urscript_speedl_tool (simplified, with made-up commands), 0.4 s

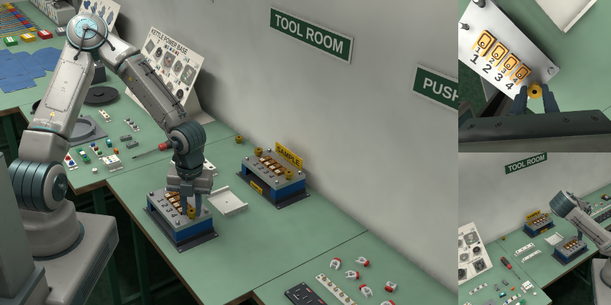R -101 848 1056, 0 100 0, 99 0 -14, 25. Base. Camera 943, 0 53 85, 100 0 0

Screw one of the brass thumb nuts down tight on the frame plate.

speedl(in_tool([0.000, -0.001, 0.001, 0.00, 0.00, 2.14]), a=5)
rq_move(255)
set_base([0.000, 0.000, 0.000])
